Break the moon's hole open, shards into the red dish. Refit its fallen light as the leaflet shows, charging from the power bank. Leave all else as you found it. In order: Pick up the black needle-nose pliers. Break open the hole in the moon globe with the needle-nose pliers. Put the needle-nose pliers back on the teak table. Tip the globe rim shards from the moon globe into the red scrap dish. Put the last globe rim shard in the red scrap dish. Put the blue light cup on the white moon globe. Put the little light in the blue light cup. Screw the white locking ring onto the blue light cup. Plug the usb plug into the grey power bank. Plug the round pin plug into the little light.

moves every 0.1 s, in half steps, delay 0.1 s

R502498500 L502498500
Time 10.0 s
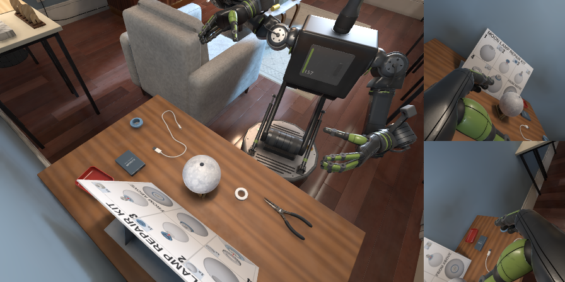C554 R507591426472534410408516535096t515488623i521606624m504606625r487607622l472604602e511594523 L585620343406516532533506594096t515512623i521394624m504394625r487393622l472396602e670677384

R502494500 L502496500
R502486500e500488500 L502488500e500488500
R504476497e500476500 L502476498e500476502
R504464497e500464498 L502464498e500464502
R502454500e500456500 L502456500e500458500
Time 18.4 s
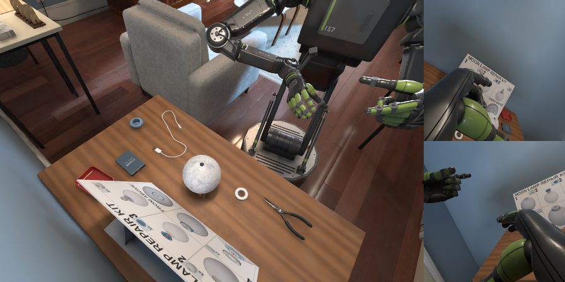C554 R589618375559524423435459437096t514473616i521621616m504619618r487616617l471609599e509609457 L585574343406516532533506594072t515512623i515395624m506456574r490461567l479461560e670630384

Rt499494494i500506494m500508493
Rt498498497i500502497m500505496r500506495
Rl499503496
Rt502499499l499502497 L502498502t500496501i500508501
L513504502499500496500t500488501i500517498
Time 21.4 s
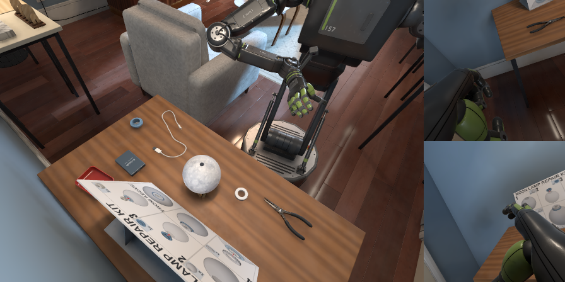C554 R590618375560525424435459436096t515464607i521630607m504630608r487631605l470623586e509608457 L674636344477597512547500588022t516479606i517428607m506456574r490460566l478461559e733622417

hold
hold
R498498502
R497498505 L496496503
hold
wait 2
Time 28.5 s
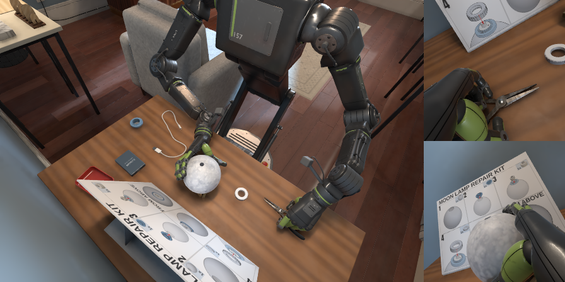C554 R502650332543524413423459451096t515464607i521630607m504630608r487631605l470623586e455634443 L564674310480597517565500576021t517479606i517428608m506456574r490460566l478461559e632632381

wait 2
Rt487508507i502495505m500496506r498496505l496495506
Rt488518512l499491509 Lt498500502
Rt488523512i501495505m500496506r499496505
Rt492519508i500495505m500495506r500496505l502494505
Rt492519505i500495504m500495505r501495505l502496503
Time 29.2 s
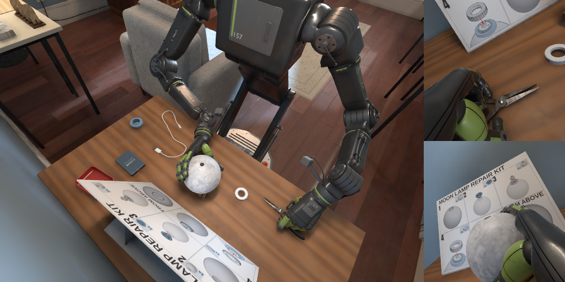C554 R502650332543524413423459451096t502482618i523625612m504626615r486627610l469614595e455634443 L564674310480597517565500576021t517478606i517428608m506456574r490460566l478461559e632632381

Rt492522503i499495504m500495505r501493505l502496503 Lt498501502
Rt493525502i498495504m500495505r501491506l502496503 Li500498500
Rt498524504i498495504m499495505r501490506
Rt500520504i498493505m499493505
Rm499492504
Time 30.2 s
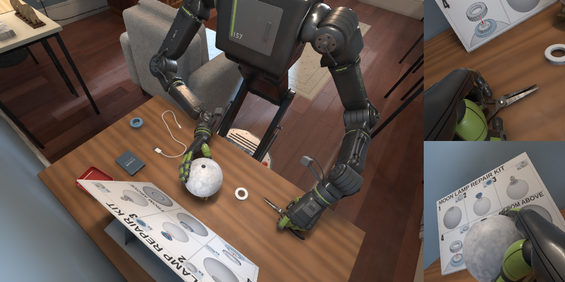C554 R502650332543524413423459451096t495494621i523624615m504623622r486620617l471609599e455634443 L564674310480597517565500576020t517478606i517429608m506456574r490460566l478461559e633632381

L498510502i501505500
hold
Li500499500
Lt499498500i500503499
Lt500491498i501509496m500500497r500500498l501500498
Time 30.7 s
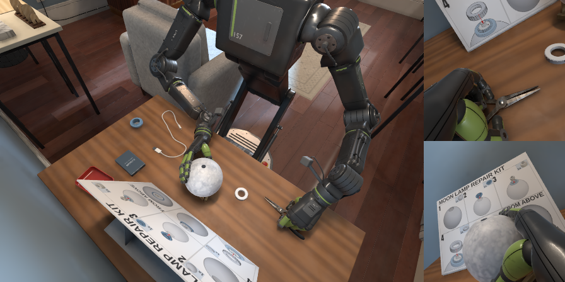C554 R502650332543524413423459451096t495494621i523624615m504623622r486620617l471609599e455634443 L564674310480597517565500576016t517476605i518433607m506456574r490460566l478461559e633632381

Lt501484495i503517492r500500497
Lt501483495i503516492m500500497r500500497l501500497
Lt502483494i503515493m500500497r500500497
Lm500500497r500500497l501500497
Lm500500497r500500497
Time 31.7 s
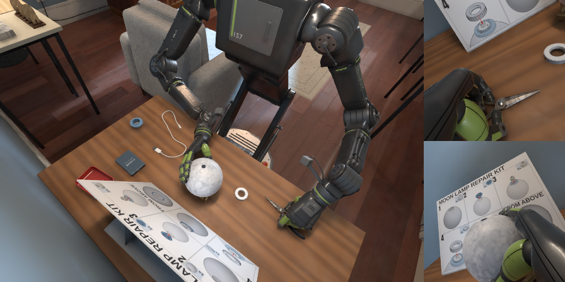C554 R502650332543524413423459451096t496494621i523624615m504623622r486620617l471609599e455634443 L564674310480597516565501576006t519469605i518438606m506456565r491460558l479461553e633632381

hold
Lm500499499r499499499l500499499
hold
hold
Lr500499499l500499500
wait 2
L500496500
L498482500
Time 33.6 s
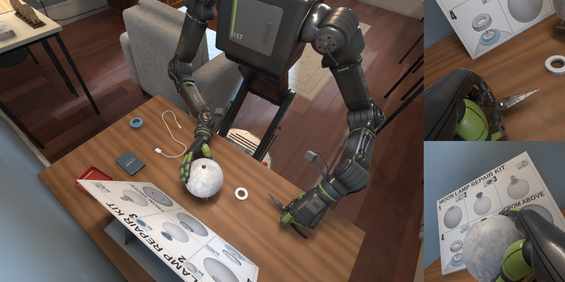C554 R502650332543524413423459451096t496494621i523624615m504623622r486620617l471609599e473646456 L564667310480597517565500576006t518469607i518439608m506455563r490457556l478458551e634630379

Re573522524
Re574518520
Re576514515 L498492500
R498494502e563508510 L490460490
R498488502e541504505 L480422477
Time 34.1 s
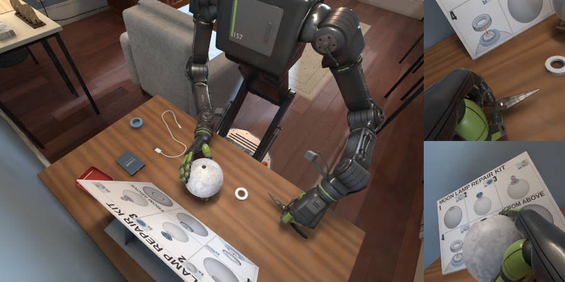C554 R503650332543524413424459451096t496494621i523624615m504623622r486620617l471609599e491650461 L563663309480597517565500576006t518469607i518439608m506455563r490457556l478458551e634630377

R494486501500490500500e498500500 L475404472
R492490499500476500500e457496495 L471404473
R488494500500468500500e442492492 L466412477497502496500
R490498502500464500500e443490487 L461422486493504495500
R490498502500462500500e449488484 L453438498486508488500t500481488
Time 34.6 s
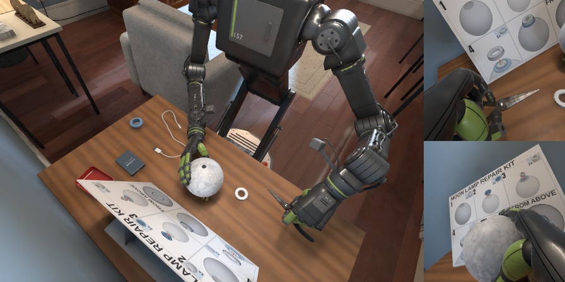C554 R502648332561524425436459435096t495494621i523623615m503623622r486620617l471608599e483649459 L555640302482597515566501575006t518469607i518439608m506455563r490457556l478458551e630622361

R492498501500464500500e450486478 L446452507479510483500e468486455
R492498501500468500500e454484478 L439460512472512480500e460490456
R494502501500474500500e466486477 L434468517472514478500e452494457
R496508503500484500500 L434470519472514478500
R499510504 L435472521474514480500
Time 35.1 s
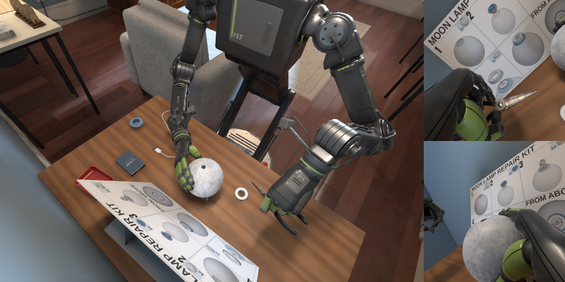C554 R501649333578525443455459421096t495494621i523623615m503623622r486620617l471608599e473646454 L539631303501600493575504566006t518468607i518439608m506455563r490457556l478458551e618619349

R501506504 L435472521474514480500
L435472521474514480500
L434474519472516478500
L434474519474516478500
R500502502 L434474519474514478500
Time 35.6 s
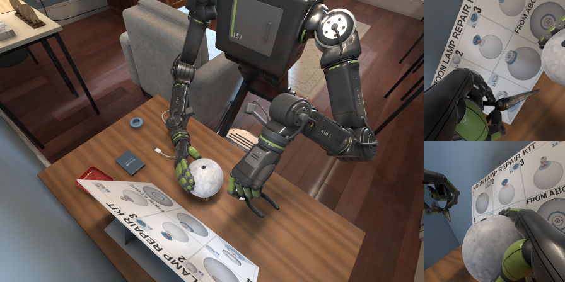C554 R501650333579524443455459421096t496494621i524624615m504623622r486620617l471608599e474646454 L522624307517593467584503554006t518468607i518439608m506455563r490457556l478458551e599617339

L436474519474514480500
L443482522477512484500
L453490524482510487500
L468504524488506492500
L483512519
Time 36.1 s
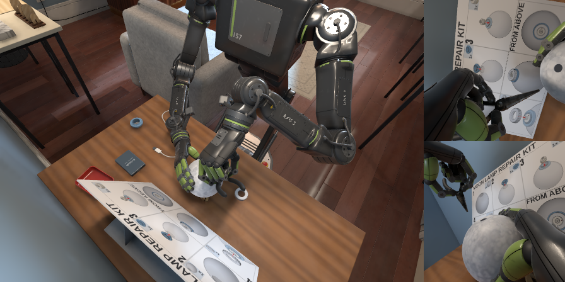C554 R501650333579524443455459421096t496494621i524624615m504623622r486620617l471608599e474646454 L509620312526582449589500546006t518468607i518439608m506455563r490457556l478458551e584615337

L494510513
hold
hold
L500498502
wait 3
L502498502
hold
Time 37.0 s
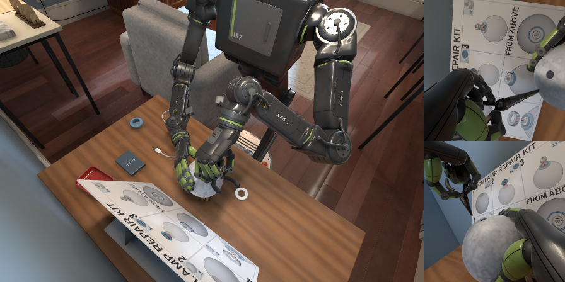C554 R501650333579524443455459421096t496494621i524624615m504623622r486619617l471608599e474646454 L508622313526582449589501546006t518468607i518439608m506455563r490457556l478458551e584616337

hold
hold
L499496506498498500500
L495496509494496503500
L493494515487492508500
L492496522484488511500
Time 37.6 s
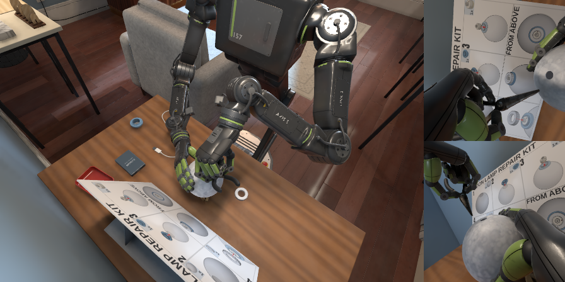C554 R501650333579524443455459421096t496494621i524624615m504623622r486619617l471609599e474646454 L508622314526581447588503548006t518468607i518439608m506455563r490457556l478458551e583617338

L490502522487490508500
L491510518
L494512513
L494512513
L494512513
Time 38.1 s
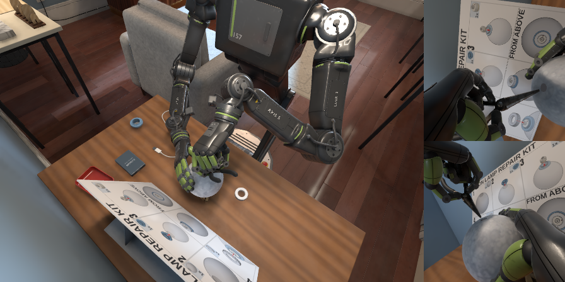C554 R501650333579524443455459421096t496494621i524624615m504623622r486619617l471608599e474646454 L505624318525578443585511552006t518468607i518439608m506455563r490457556l478458551e580620340

L496512513
L496510511
L495508509
L500508502509500505500
L503508495518500511500
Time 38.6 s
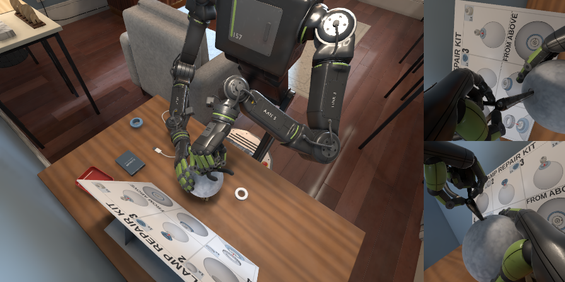C554 R501650333579524443455459421096t496494621i524624615m504623622r486619617l471608599e474646454 L504627321524579443585511552006t518468607i518439608m506455563r490457556l478458551e580622342

L507508493525500514500
L507510493524500512500
L505510493524500512500
L503510495524502512500
L503512495525502514500
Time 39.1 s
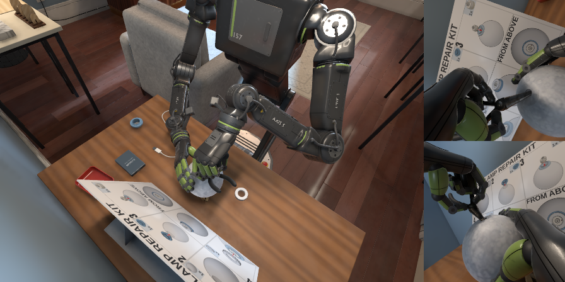C554 R501650333579524443455459421096t496494621i524624615m504623622r486619617l471608599e474646454 L505631319514592462584509554006t517468607i518439608m506455563r490457556l478458551e586624343

L503514495522500512500
L503514495522500512500
L504516497524500512500
L504518499524500512500
L502522500524502512500
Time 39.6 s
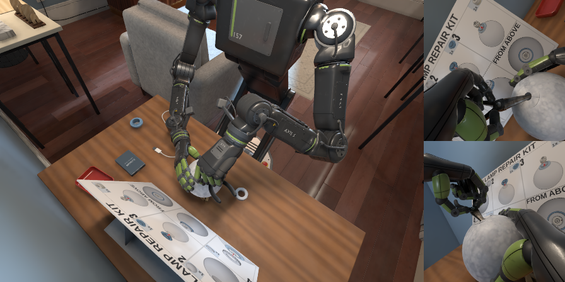C554 R501650333579525443455459420096t497494621i524623615m503623622r486619617l471608599e474646454 L505633318503599483583507555005t515467606i518439608m506455563r490457556l478458551e590626345

L502524500526502512500
L502520500524500510500
L502504500514500508500
hold
L500498502
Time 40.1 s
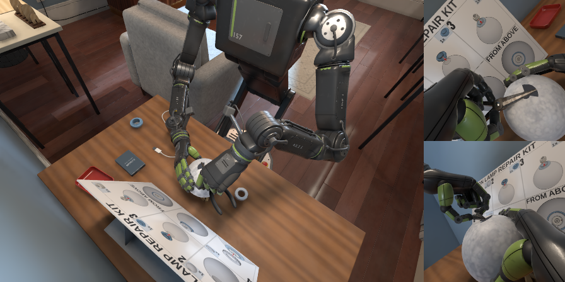C554 R501650333579524443455459421096t497494621i523623615m504623622r486619617l471608599e474646454 L505638318494600502583504556004t516467606i518439608m506455563r490457556l478458551e593628347

L500496502496500499500
L501490504486500492500
L501484504476500488500
L499480504471500487500
L499478504471498485500
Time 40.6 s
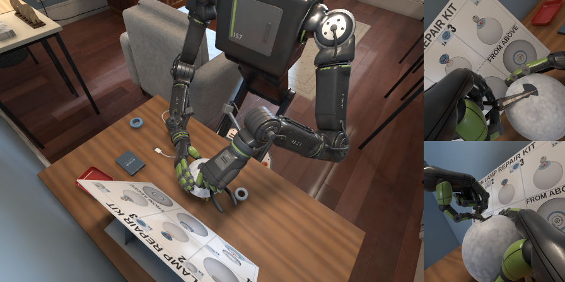C554 R501650333579524443455459421096t497494621i523623615m504623622r486619617l471608599e474646454 L505636318499599490583506555004t516467606i518439608m506455563r490457556l478458551e591626346

L497480507471498485500
L497480507471500485500
L499484504480500489500
L499488504486500492500
L501486504486500492500
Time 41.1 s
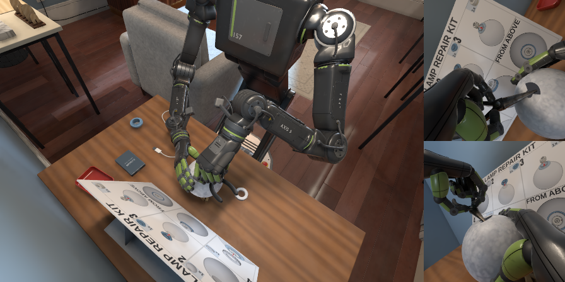C554 R501650333579524443455459421096t497494621i523623615m504623622r486619617l471608599e474646454 L505631318511594468584509554004t516467606i518439608m506455563r490457556l478458551e587624343

L500480502482500491500
L500476502478500488500
L500472502473500486500
L504468497476500488500t504484489i504518489
L505466495480500489500
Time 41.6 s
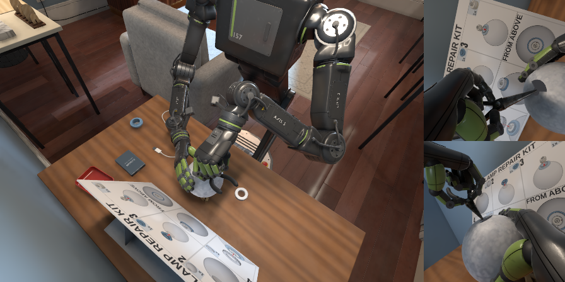C554 R501650333579524443455459421096t497494621i523623615m504623622r486619617l471608599e474646454 L506626318520584450585511552004t516467606i518439608m506455563r490457556l478458551e583621341

L503472495486498492500
L502478498491500495500
L502490500495500497500
L502494502
hold
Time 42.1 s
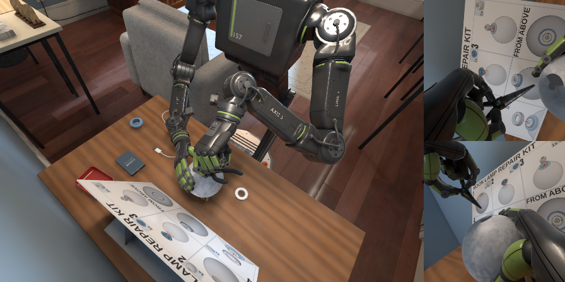C554 R501650333579524443455459421096t497494621i523623615m504623622r486619617l471608599e474646454 L507620316525578443585511552004t519467606i518439608m506455563r490457556l478458551e581618339

hold
L503498504500496500500
L509496503504490499500
L517494503508482497500
L519492505510476496500e482480487
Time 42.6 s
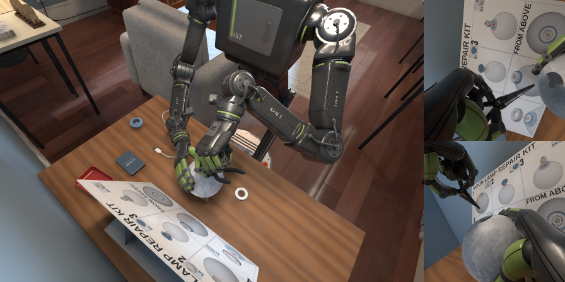C554 R501650333579524443455459421096t497494621i523623615m504623622r486619617l471608599e474646454 L509620316530579447581509558004t519467606i518439608m506455563r490457556l478458551e579618339

L517490505510474496500e499418449
L521490503510472496500t500484490i504519489e516366426
L526494500510472496500e514366441
L521502503510474496500e502402465
L506506509508482499500e489438484
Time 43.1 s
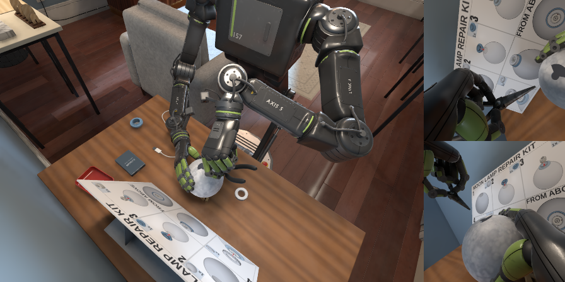C554 R501650333579524443455459421096t497494621i523623615m504623622r486619617l471608599e474646454 L515620317543582462565501576004t518466606i518439608m506455563r490457556l478458551e580592326

L492512514e485472494
L488510512e486492500
L495504507500500500500e492498501
hold
L500498502
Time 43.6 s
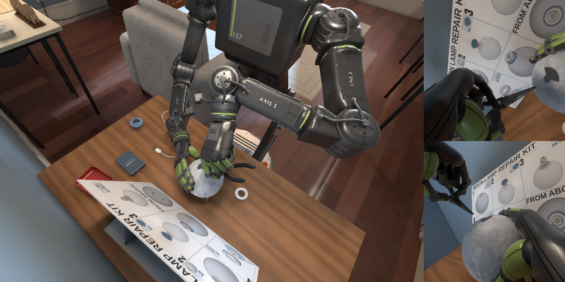C554 R501650333579524443455459421096t496494621i523623615m504623622r486619617l471608599e474646454 L513622319545582465562499578004t518466606i518439608m506455563r490457556l478458551e578588326

hold
L499498504498498500500
L498498511496496501500e489484498
L495498521492492499500e473448495
L493498532486488498500e451410496
L493502530484486499500e442412504
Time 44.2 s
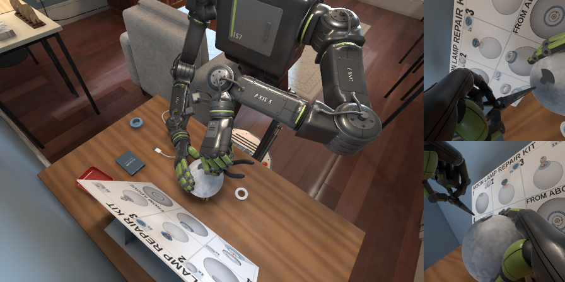C554 R501650333579524443455459421096t497494621i523623615m504623622r486619617l471608599e474646454 L513623323547580463558504582004t518466606i518439609m506455563r490457556l478458551e572578325

L492506522490490500500e455452508
L491510516496494501500e469484507
L490512510e479494506
L489512508e483494505
L489512508e485494505
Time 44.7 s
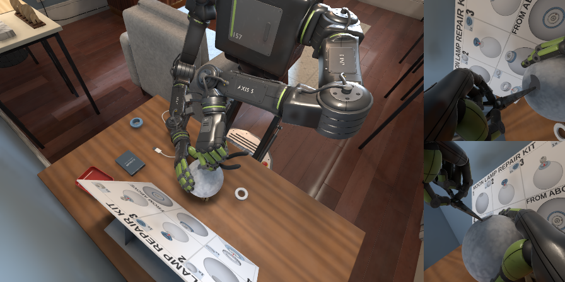C554 R501650333579524443455459421096t497494621i523623615m504623622r486619617l471608599e474646454 L510626327549578461553508584004t518466606i518439609m506455563r490457556l478458551e563571327

L491510508e487496504
L491508508e487494504
L495508505503502506500e494486503
L502506500509502515500e519478495
L510506496514502520500e539474489
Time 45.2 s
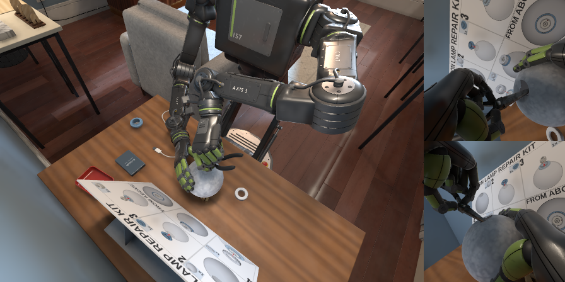C554 R501650333579524443455459421096t497494621i523623615m504623622r486619617l471609599e474646454 L508629327545581463554508584004t518466606i518439609m506455563r490457556l478458551e562568327

L511508494514500524500e547484488
L507510495514500524500e551500487
L506510497516502522500e551510489
L506510497516502522500t501485491i504519487e551514491
L506510497514502524500e552514493
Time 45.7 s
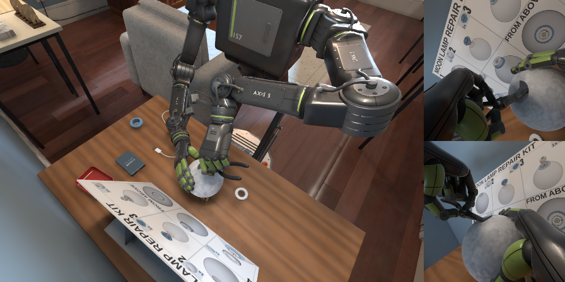C554 R501650333579524443455459421096t496494621i523623615m504623622r486619617l471608599e474647454 L509633326526593476553507585004t518466606i518439608m506455563r490457556l478458551e576567324

L506512497514502524500
L506514499516502522500
L504516499516502522500
L502518500514502522500
L502520502514502522500
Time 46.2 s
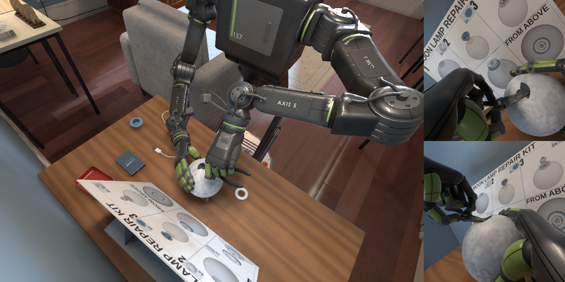C554 R501650333578524443455459421096t496494621i523623615m504623622r486619617l471608599e474646454 L510635326505599488552507585004t518467605i518439608m506455563r490457556l478458551e590571324

L502524502516502522500
L502524502513502516500
L500512502508502509500
hold
hold
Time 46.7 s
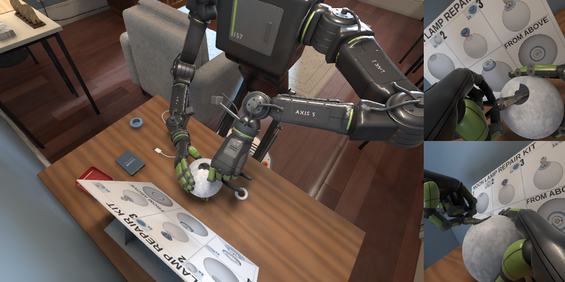C554 R501650333578525443455459421096t496494621i524623615m504623622r486620617l471608599e474646454 L510637326492600497553507585004t518467605i518439608m506455563r490457556l478458551e599574325

L499508504497498492500
L499500504489498482500
L497494505485498472500e440480492
L497486507483498470500
L497480507481498473500
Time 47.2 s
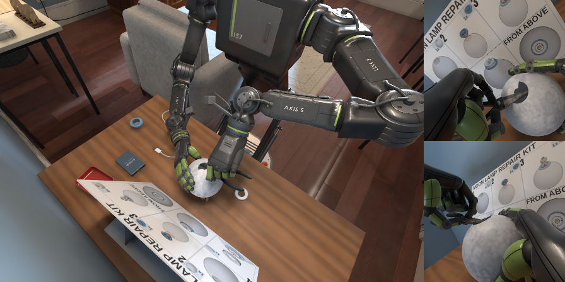C554 R501650333579525443456459421096t497494621i524623615m504623622r487619617l471608599e474646454 L510636326508599487553506585004t518467605i519439608m506455563r490457556l478458551e589571324

L497478507481498473500
L497482507483498474500
L499484504489498482500
L500482502489500482500
L502476502484500476500e455476508
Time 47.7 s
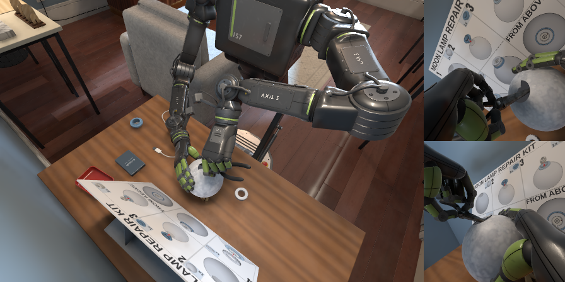C554 R501650333579524443455459421096t497494621i524623615m504623622r486619617l471608599e474646454 L510632326528592474553507585004t518467605i519439608m506455563r490457556l478458551e576567324

L503468504481498473500e447470511
L504462501481498473500e450464515
L508462501484498476500e462460515
L508468499489498484500e476462512
L506480499494500491500e487474508
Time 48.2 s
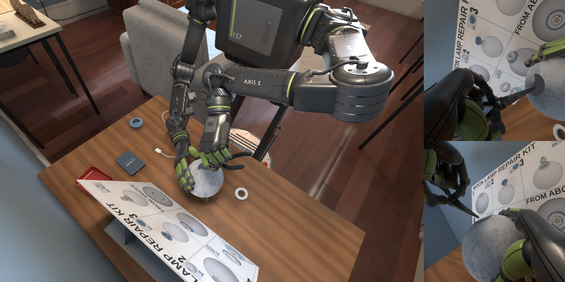C554 R501650333579524443455459421096t497494621i524623615m504623622r486619617l471608599e474646454 L513623325547579462553509584004t518467605i519439608m506455563r490457556l478458551e565558328

L504490501497500494500e494488503
L502496502e498498500
Le498500500
hold
L497500496502502502500
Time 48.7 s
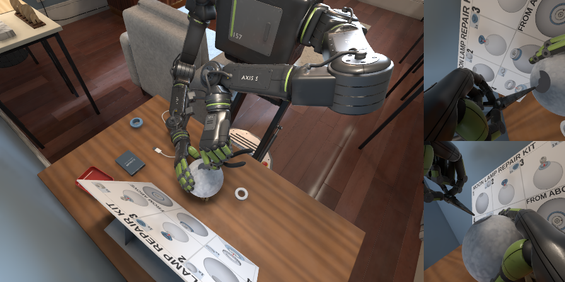C554 R501650333579524443455459421096t496494621i524623615m504623622r486619617l471608599e474646454 L513622325549578461554508584004t518467605i519439608m506455563r490457556l478458551e564556328

L491502485502506502500
L489506482502508502500
L485510486502506502500
L485514494502504502500
L487514504
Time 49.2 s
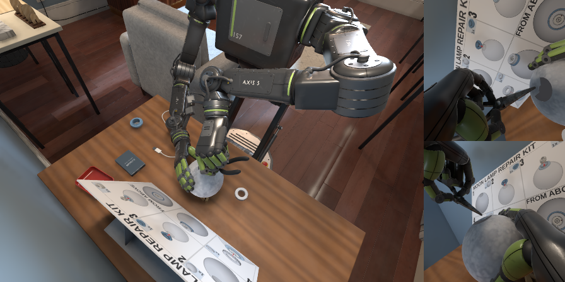C554 R501650333579524443455459421096t497494621i524623615m504623622r486619617l471609599e474646454 L510625321546579461558507582004t518467605i519439608m506455563r490457556l478458551e565558328

L489512508
L490512510
L491512510
L491510508
L494508503503500506500
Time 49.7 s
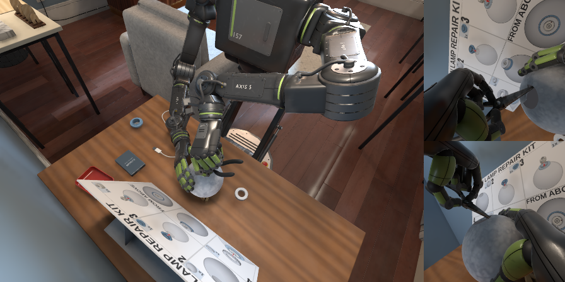C554 R501650333579524443455459421096t497494621i524623615m504623622r486619617l471608599e474646454 L507629323546580461558507581004t518467605i519440608m506455563r490457556l478458551e561560328

L502508500511502514500
L510510496514502520500
L511510494516500522500e549504488
L507510495516500522500t501485493i504519487
L505508495516502522500
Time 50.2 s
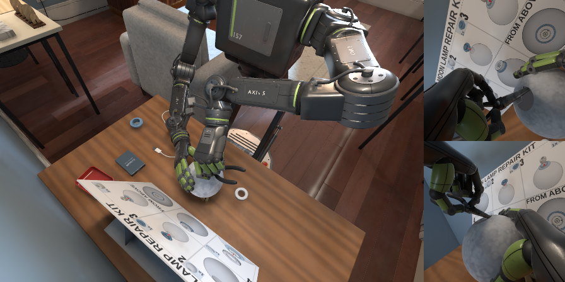C554 R501650333579524443455459421096t497494621i524623615m504623622r486619617l471609599e474646454 L507632323531590471557506582004t518467606i518440608m506455563r490457556l478458551e572562325

L505510495516502522500
L505512495516500522500
L506514497516500522500
L506514497516500524500
L504516497516500522500
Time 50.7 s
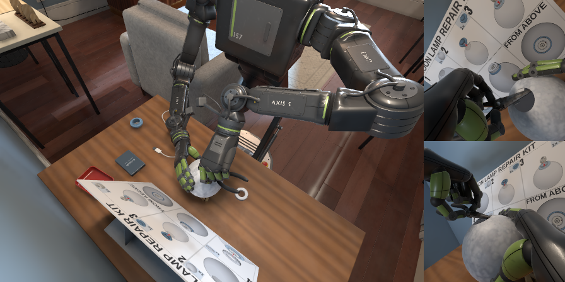C554 R501650333579524443455459421096t497494621i523623615m503623622r486620617l471608599e474646454 L508635322511598485557506582004t517467606i518440608m506455563r490457556l478458551e587567324

L504518499516502522500
L502520502516502522500e545516502
L502524502518500521500
L502524502515500516500
hold
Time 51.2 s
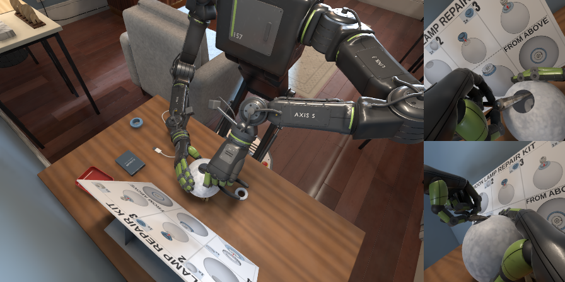C554 R501650333578525443455459421096t498494621i523623615m503623622r486619617l471609599e474646454 L508637322492600499557506582005t517468606i518440607m506455563r490457556l478458551e599571325

hold
hold
L499508504497500492500
L499502504489500482500
L497496507483498474500
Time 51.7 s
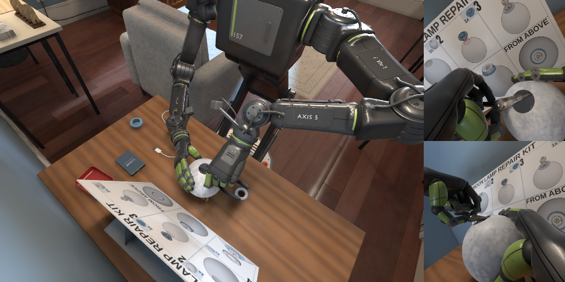C554 R501650333578525443455459420096t498494621i524623615m503623622r486619617l471608599e473646454 L508637322496600496557506582005t517467606i518440607m506455563r490457556l478458551e596570324

L497488507481498473500
L497482505481498473500
L497480505479498473500e437472501
Re506502499 L497480507481498475500
L499484504487498482500
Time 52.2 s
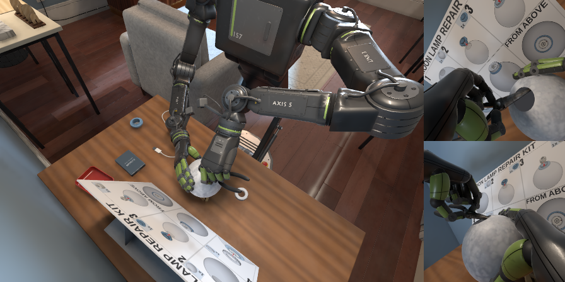C554 R501650333578524443455459421096t497494621i524623615m504623622r486619617l471608599e474646454 L508634322520596479557506582005t518468606i518440608m506455563r490457556l478458551e581565324

L501484504489498484500
L500474502484500478500
L502468502481500473500
L506462501481498473500e455470512
L510462498482498477500e466468512
